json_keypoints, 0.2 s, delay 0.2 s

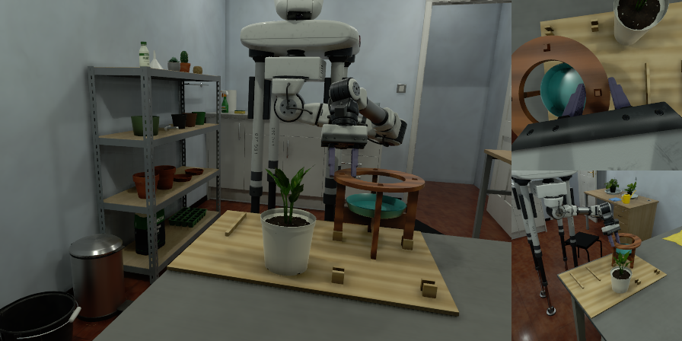R 641 226 193, 45 7 -89, 18 -98 1, 42. Camera 1553 271 390, -93 -28 -22, -29 96 2
{"arm": {"points": [587.0, 217.2, 300.0, 635.5, 256.4, 192.9, 646.5, 195.1, 193.5]}}

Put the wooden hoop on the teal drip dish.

{"arm": {"points": [587.0, 217.2, 298.5, 634.1, 264.2, 191.3, 647.9, 187.2, 192.1]}}
